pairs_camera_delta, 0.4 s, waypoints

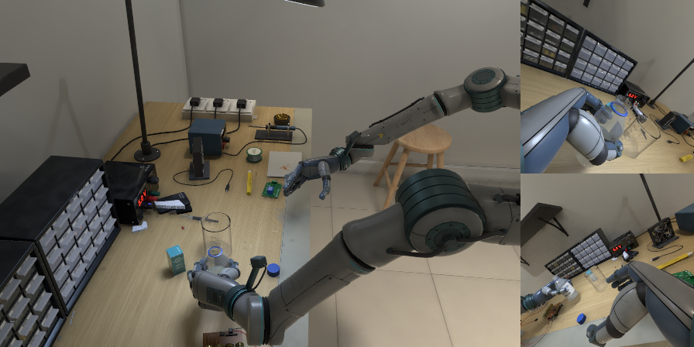R 112 44 1076, -32 77 -55, -94 -19 29, 80, tips 15 0 122, 21 95 122, 3 95 123, -12 96 120, -28 94 102. L -96 192 894, 1 -21 98, 100 -1 -1, 40, tips 16 -15 122, 21 -70 123, 4 -70 123, -12 -73 120, -27 -70 108. Camera 760, 0 -82 -57

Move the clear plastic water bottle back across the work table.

R: position x=+0 y=+0 z=+0 rotation rx=+0.7 ry=-0.1 rz=+0.5 grip=+1 thumb thumb_x=+0 thumb_y=+0 thumb_z=+0 index index_x=+0 index_y=+0 index_z=+0 ring ring_x=+0 ring_y=+0 ring_z=+0 little little_x=+0 little_y=+0 little_z=+0 | L: position x=-24 y=+33 z=-2 rotation rx=+0.0 ry=+1.6 rz=+1.1 grip=-14 thumb thumb_x=-1 thumb_y=-18 thumb_z=-4 index index_x=+0 index_y=+11 index_z=-2 middle middle_x=+0 middle_y=+6 middle_z=-2 ring ring_x=+0 ring_y=+2 ring_z=+0 little little_x=+1 little_y=+0 little_z=+0
